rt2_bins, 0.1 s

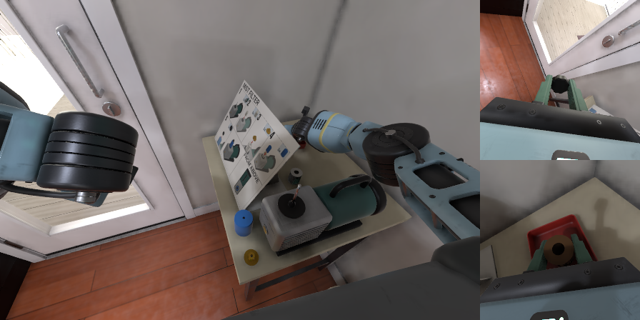R 802 -394 796, 73 -19 -65, -26 -97 -1, 43. L 472 197 1039, 58 46 -67, 80 -46 38, 30. Base. Head -12 46. Camera 195 -17 1305, 68 -14 -72, -21 -98 0

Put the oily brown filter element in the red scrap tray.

0 128 128 126 128 128 128 168 128 128 128 128 128 128 207 128 128 128 128 128
